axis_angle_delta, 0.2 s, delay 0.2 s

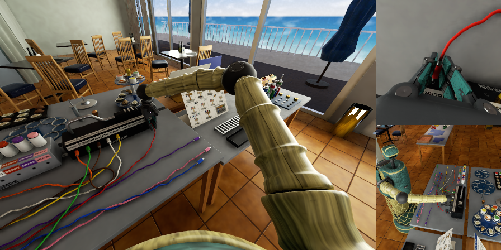R 855 51 876, 0 0 -100, -40 91 0, 16. Base. Camera 134 -20 1426, 76 -17 -62, -22 -97 0

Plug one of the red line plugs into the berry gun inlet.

position: 0.9 0.4 -0.1; rotation: -0.36 -0.46 0.81 0.1; gripper: 0.0
base: 0.0 0.0 0.0
